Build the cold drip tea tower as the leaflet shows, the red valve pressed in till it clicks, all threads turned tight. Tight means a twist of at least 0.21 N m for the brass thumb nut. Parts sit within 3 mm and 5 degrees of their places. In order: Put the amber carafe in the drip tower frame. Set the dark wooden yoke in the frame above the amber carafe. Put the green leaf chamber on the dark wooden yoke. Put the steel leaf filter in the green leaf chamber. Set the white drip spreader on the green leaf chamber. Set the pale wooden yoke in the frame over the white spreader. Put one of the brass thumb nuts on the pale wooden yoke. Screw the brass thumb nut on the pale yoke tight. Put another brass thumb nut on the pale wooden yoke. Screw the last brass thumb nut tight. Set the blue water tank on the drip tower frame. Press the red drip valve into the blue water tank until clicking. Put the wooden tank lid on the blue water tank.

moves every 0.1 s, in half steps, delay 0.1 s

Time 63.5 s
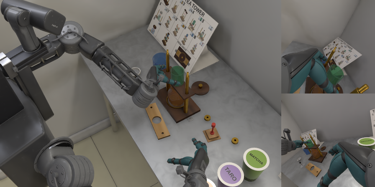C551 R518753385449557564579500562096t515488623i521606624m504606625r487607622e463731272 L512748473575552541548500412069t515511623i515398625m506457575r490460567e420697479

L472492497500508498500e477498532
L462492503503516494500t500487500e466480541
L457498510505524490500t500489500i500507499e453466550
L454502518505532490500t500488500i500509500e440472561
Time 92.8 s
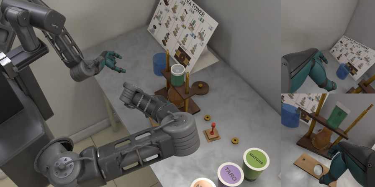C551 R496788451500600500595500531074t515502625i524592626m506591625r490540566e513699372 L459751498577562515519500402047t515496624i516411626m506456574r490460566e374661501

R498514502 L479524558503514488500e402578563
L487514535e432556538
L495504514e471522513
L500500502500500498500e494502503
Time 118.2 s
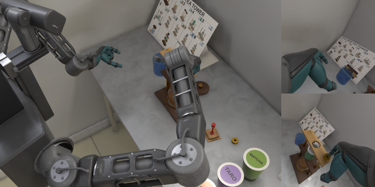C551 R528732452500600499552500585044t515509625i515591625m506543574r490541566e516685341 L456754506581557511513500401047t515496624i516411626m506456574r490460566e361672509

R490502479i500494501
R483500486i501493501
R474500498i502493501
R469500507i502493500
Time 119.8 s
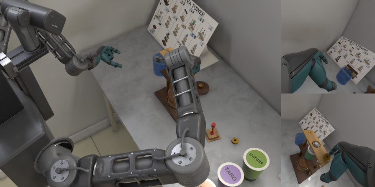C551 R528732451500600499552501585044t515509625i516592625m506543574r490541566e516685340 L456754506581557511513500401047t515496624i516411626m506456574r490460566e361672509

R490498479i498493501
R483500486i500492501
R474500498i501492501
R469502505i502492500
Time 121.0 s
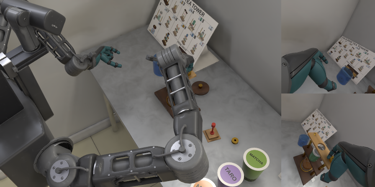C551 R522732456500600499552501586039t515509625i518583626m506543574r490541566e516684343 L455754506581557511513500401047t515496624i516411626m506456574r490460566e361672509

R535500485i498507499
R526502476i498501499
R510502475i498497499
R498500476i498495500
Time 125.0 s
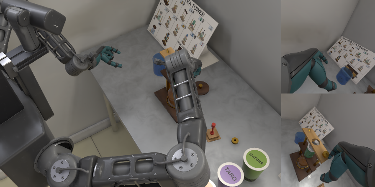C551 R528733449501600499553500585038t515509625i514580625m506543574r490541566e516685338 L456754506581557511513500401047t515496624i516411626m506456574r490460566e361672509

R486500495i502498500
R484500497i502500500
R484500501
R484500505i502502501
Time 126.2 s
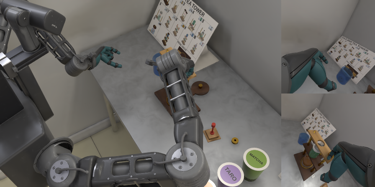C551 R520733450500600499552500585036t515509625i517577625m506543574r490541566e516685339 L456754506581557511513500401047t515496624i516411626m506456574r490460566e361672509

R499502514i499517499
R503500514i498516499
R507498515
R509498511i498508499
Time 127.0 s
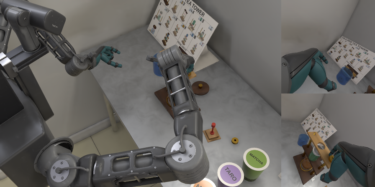C551 R522733455500600499552501585045t515509625i515594624m506543574r490541566e516684343 L456754506581557511513500401047t515496624i516411626m506456574r490460566e361672509

R512500503i499494500
R512500499i499493500
R512500497i499493500
R512500495i500493501
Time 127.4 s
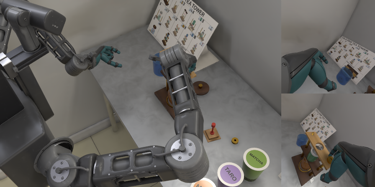C551 R524733455500600499552500585043t515509625i514589625m506543574r490541566e516684344 L456754506581557511513500401047t515496624i516411626m506456574r490460566e361672509

R513500493i500493501
R511500491i500492501
R509500489i500492500
R507502487i500491500
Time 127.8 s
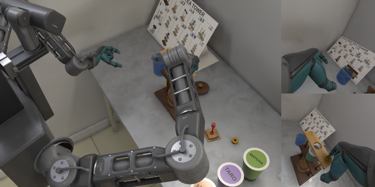C551 R526733455501600499552500585042t515509625i515588625m506543574r490541566e516684343 L456754506581557511513500401047t515496624i516411626m506456574r490460566e361672509

R507502487i500490500
R505502488i500489500
R499502488
R495502486i501491500
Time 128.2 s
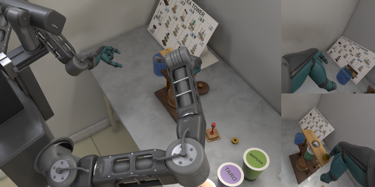C551 R528733452501600499552500585040t515509625i514585625m506543574r490541566e516685341 L456754506581557511513500401047t515496624i516411626m506456574r490460566e361672509

R495502486
R493502487i502492500
R491500489i502494500
R489500491i502496500
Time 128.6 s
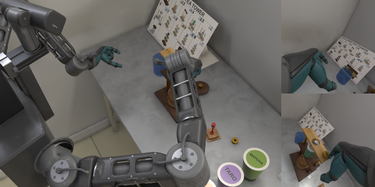C551 R528733449501600499553500585038t515509625i514580625m506543574r490541566e516685338 L456754506581557511513500401047t515496624i516411626m506456574r490460566e361672509

R487500493
R484500497i502500500
R484500501i501502500
R484502503i501503500
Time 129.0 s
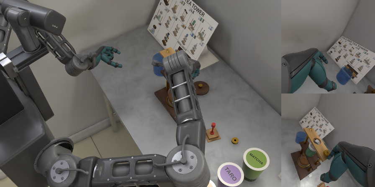C551 R526733448501600499553500585037t515509625i515578625m506543574r490541566e516685336 L456754506581557511513500401047t515496624i516411626m506456574r490460566e361672509

R484502505i502505500
R481500506i502505501
R479500510i502506501
R479502514i503507501
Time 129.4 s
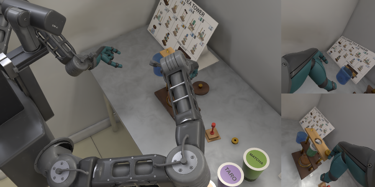C551 R524733448501600499554500584037t515509625i514579625m506543574r490541566e516685337 L456754505581557511513500401047t515496624i516411626m506456574r490460566e361672509

R480502516i503508500
R500502500500498500500i504510500
R502502498i504512500
Ri503513500
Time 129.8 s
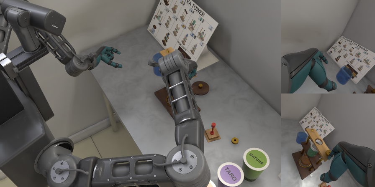C551 R524732448501600499554500584037t515509625i516578625m506543574r490541566e515685336 L456754506581557511513500401047t515496624i516411626m506456574r490460566e361672509

R497502506500498502500i502514500
R497502506i501515499
Ri501516499
R498502504500496502500i500516499
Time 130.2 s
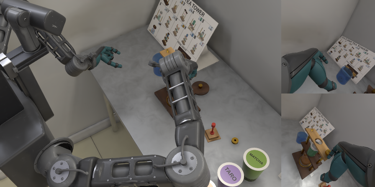C551 R524732447501600499554500584037t515509625i517580625m506543574r490541566e515685336 L456754505581557511513500401047t515496624i516411626m506456574r490460566e361672509

R496498498500494502500i500517499
R496490496
R498474500i500515498
R500468504502498500500
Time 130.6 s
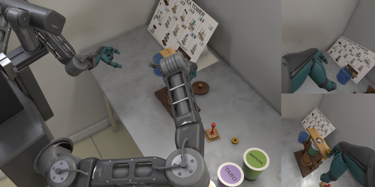C551 R523732446500600499552501585041t515509625i516587626m506543574r490541566e515685335 L456754506581557511513500401047t515496624i516411626m506456574r490460566e361672509

R499478506i499509498
R500496502i499494501
Ri499489502
Ri500489502
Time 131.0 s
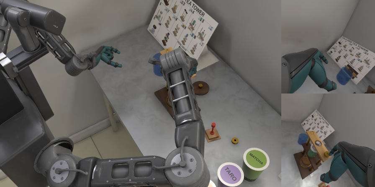C551 R523728447500600500551501586043t515509625i515590625m506543574r490541566e515684335 L456754506581557511513500401047t515496624i516411626m506456574r490460566e360672509

R500500500i500494500
hold
Ri500501500m500500502
Rt500495501i502507501m499502514
Rt500487500i505515500m499512534
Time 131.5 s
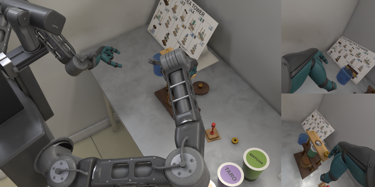C551 R523728447500600500551501586040t515509625i515585625m506543574r490541566e515684335 L456754506581557511513500401047t515496624i516411626m506456574r490460566e361672509

Rt500482499i506515500m499542546
Rt500484498i506513498m501555535
Rm501544515
Rm501525502
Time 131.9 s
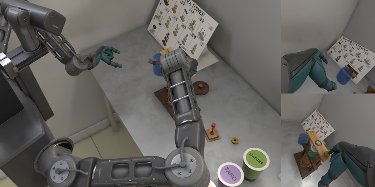C551 R523728447500600500551501586085t515491624i522602625m505580623r490541566e515684335 L456754506581557511513500401047t515496624i516411626m506456574r490460566e361672509

Rm500512500
Rm500506500
R502500504500498500500t500515501i500486501m500488500
R505500512500494500500t500517501i500484501m500489499
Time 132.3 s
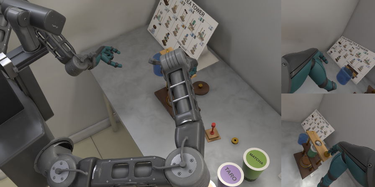C551 R523728447500600500551501586096t515488623i523605624m506605625r490541566e515684335 L456754506581557511513500401047t515496624i516411626m506456574r490460566e361672509

R508500521500490500500t500515501i500487501m500489500
R510500523500488500500t500513500i500488500m500488500
R510500523500488498500t500514500i500488500m500488500
R508500523500488498500t500513500i500490500m500488500
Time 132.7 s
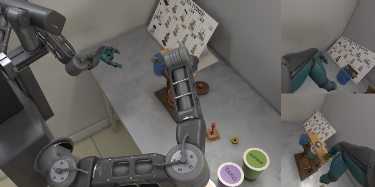C551 R525728450499600499546501589068t515506624i523587626m506591625r490541566e516685338 L456754506581557511513500401047t515496624i516411626m506456574r490460566e361672509

R508500523500488500500t500510500i500490500m500488500
R510500523500486500500t500502500i500495500m500490500
R510500523502488500500t500502500i500495500m500495500
R508500523502488500500t500500499i500498500m500499500
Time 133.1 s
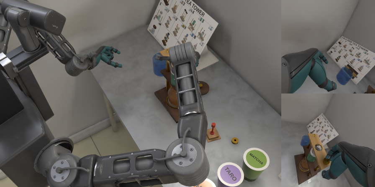C551 R527728456500600499536501593040t515519624i523574626m506574625r490541566e516686343 L456754506581557511513500401047t515496624i516411626m506456574r490460566e361672509

R508506519500490500500t500506499i500496499m500498499r500500499
R507514513500492500500t500501500i500499500m500499500r500500501
R503520508t500505500i500497500m500497500r500500499
R500522504t500499500i500502500m500500501r500500501
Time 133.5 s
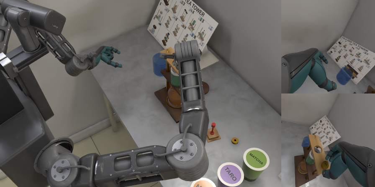C551 R529730459500600500530500596035t515522624i523571625m506572625r490540566e516687346 L456754506581557511513500401047t515496624i516411626m506456574r490460566e361672509

R500520500t500499500
hold
hold
hold
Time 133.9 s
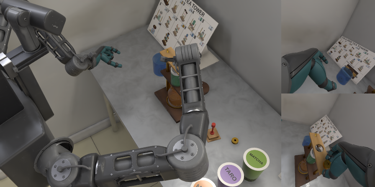C551 R529733459500600500530500596036t515522624i523573625m506572626r490541566e517688346 L456754506581557511513500401047t515496624i516411626m506456574r490460566e361672509

Rt500504500i500496500m500495499
hold
Ri500496500m500495500
Rt500503500i500496500m500496500
Rt500503500i500496500m500496500
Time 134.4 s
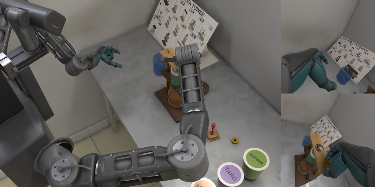C551 R529733459500600500530500596027t515526624i523568625m506567625r490541566e517688346 L456754506581557511513500401047t515496624i516411626m506456574r490460566e361672509

Ri500496500m501500500
Rt500503500i500501500m500501500
Rt500505499i500497499m500496499
Rt502519494i499490497m499488496r500500497
Rt503531487i498482494m499482492
Rt504535484i497481493m499481491r500500497
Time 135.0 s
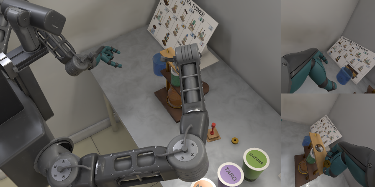C551 R529733459500600500530500596021t515529624i524566625m506565625r490541566e517688346 L456754506581557511513500401047t515496624i516411626m506456574r490460566e361672509

R500500500t504528489i498484495m500485493r500500497
Rt503524492i498486496m501487495
Rr500500497
Rt503524491r500501497
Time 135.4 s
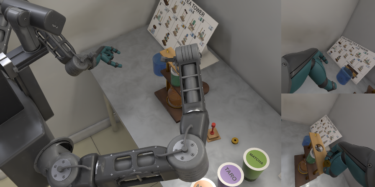C551 R529733459500600500530500596019t515530624i524565625m506564625r490541561e517688346 L456754506581557511513500401047t515496624i516411626m506456574r490460566e361672509

R498500500500510500500
R496500500500522500500r500501497e496480502
R496500502500526500500t504527490i497486495m499486494
R496500502500526500500t506530487i497484494m499484492r500501498
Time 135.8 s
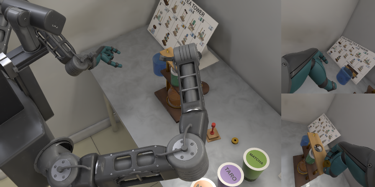C551 R529733459500600500539500592020t513530624i524565625m507564625r490542558e516685346 L456754506581557511513500401047t515496624i516411626m506456574r490460566e361672509

R496500502500528500500t507533485i497482494m498482492
R498500502498528500500t509535484i497482493m498481491r500501499
R498500502500528500500m499481491
R498500502500528500500t511534484i497482493
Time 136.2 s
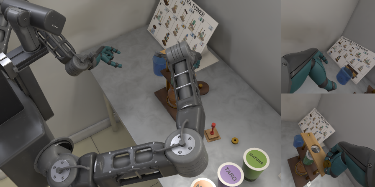C551 R529733459500600499554500584018t511531623i524564625m504563625r490543556e516684348 L456754506581557511513500401047t515496624i516411626m506456574r490460566e361672509

R498500502500528500500
R498500502500528500500
R498500502500528500500t513535483
R498500502500528500500
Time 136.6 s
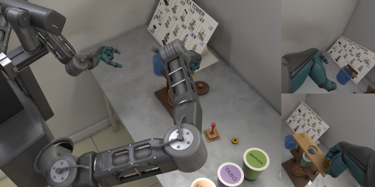C551 R528733460500600500570500572018t511531623i525563625m506564625r490543556e515682350 L456754506581557511513500401047t515496624i516411626m506456574r490460566e361672509

R500500500500528500500
R500500500500528500500
R500500502500528500500
R500500502498528500500t514534483i495482493
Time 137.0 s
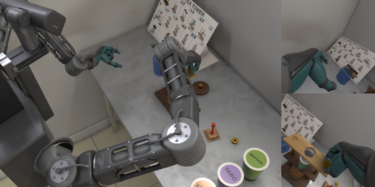C551 R528733460500600500584500555017t511531623i525563625m506564625r490543556e514680355 L456754506581557511513500401047t515496624i516411626m506456574r490460566e361672509

R500500500498522500500
R500500500500514500500
R500500498500510500500
R500500498500510500500t515535483
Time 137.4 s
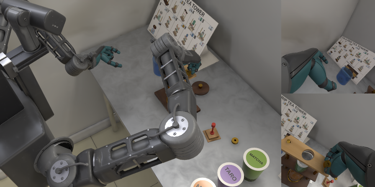C551 R528733460500600500590500544018t512531623i524563625m506565625r490543556e513680358 L456754506581557511513500401047t515496624i516411626m506456574r490460566e361672509

R500500500500512500500
R500500500500512500500
hold
hold
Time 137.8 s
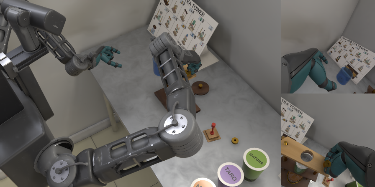C551 R528733460501600500593500538018t513531623i524563625m506565625r490543556e513679359 L456754506581557511513500401047t515496624i516411626m506456574r490460566e361672509

hold
hold
R500500498500508502500
R500500498500512502500t515535482m499480490
R500502498500516500500
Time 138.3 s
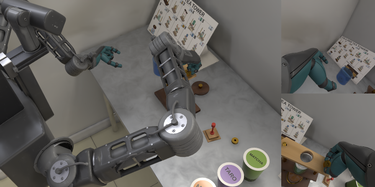C551 R528733460500600500594500534018t514531623i524563625m506565625r490543556e513679360 L456754506581557511513500401047t515496624i516411626m506456574r490460566e361672509

R500502498500516500500
R502500498498512500500
hold
hold
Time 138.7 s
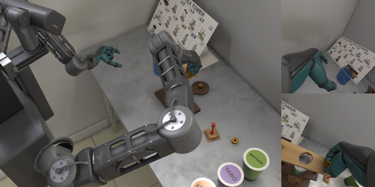C551 R528733460500600499596500528018t515531623i524563625m505564625r490543556e512679362 L456754506581557511513500401047t515496624i516411626m506456574r490460566e361672509

Rt510527489i497486495m501485493
Rt504510497i499495498m500495498
Rt500499500i500501500m500501500
Rt500497500i500503500m499503500
Rt501496500i500505500m499505500
Rt501490500i500511500m500510500r500498504
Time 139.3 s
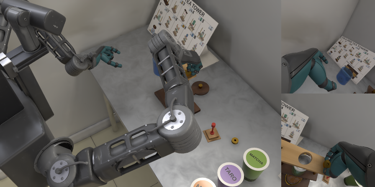C551 R529733460500600499596500527026t514527624i524567625m504567625r490543556e512679362 L456754506581557511513500401047t515496624i516411626m506456574r490460566e361672509

Ri499511500m501507500r500499505
R498500502t500494500i499505500r500500506
Rt500499500m502501500r500499506
Rm501500500
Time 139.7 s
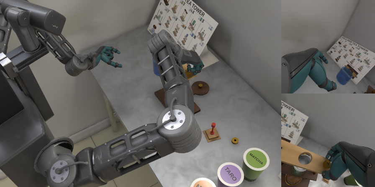C551 R528733460500600499596500527041t515519624i524576625m506574625r490542563e512679362 L456754506581557511513500401047t515496624i516411626m506456574r490460566e361672509

Rt500501501i500499501r500499503
Rt500500501
R500498500
R500486500
R500472500
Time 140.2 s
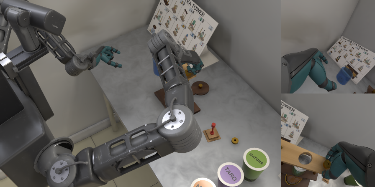C551 R528732460500600499596500527041t515519625i524575626m506574625r490541565e512678362 L456754506581557511513500401047t515496624i516411626m506456574r490460566e361672509

R500466500
R500466500
R500478500
hold
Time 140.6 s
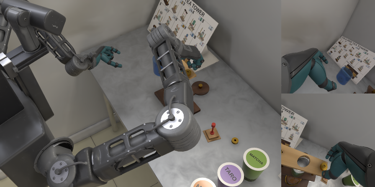C551 R528726460500600499596500527041t515519625i524575626m506574625r490541565e511676362 L456754506581557511513500401047t515496624i516411626m506456574r490460566e361672509

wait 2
Rt500497501i499504501m500496498
Rt500488501i497515501m499483488
Rt500477500i495524500m499471468
Rt500474498i494525497m500476459
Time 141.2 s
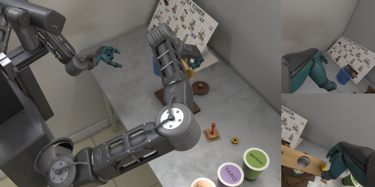C551 R528726460500600499596500527050t515507626i521590627m505555611r490541565e511676362 L456754506581557511513500401047t515496624i516411626m506456574r490460566e361672509

Rt500480497i494516496m501488465
Rm501498485
Rm500499494
Ri500503499m500500496
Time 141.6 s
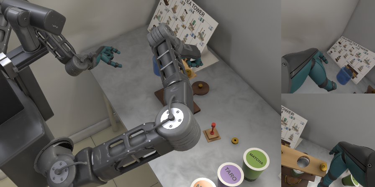C551 R528726460500600499596500527070t515488623i515602625m506544578r490541565e511676362 L456754506581557511513500401047t515496624i516411626m506456574r490460566e361672509

R502498500t500508502i500495501
R509486495t500517502i500488501m500500498
R515476487
R533488473t500511500i500494499
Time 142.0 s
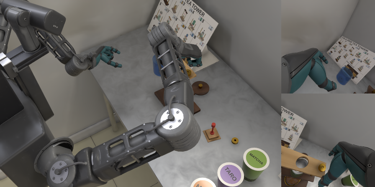C551 R529724459500600499596500527054t515499625i515593627m506544574r490541565e511676361 L456754506581557511513500401047t515496624i516411626m506456574r490460566e361672509

R548514462t500508499i500493499
R556542455500502500500t500510499i500490499
R561560451t500510500i500489500e514524453
R558572453500502500500t500502500i500498500
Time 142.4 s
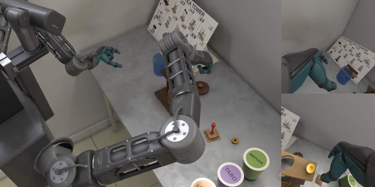C551 R541730449500600499597500526034t515513624i515581625m506543574r490541565e514680351 L456754506581557511513500401047t515496624i516411626m506456574r490460566e360672509

R556578457t501507500i501494500m500500498r500500499
R554584461500502500500t500502500i500497500m501500500r500500501
R554584463t500503500m500500501
R554582461500502500500t500503500i500495500m500500501r500499500
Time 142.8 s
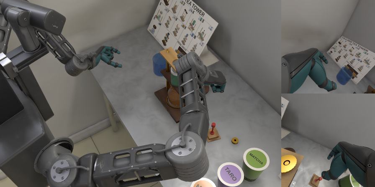C551 R551746441500600499597500525028t515517624i515577625m506543573r490541566e516685346 L456754506581557511513500401047t515496624i516411626m506456574r490460566e361672509

R554580459t500501500i500499500r500499500
R556578455502502500500t500499500
R556576455i500502500
R556576455500502498500t500499500
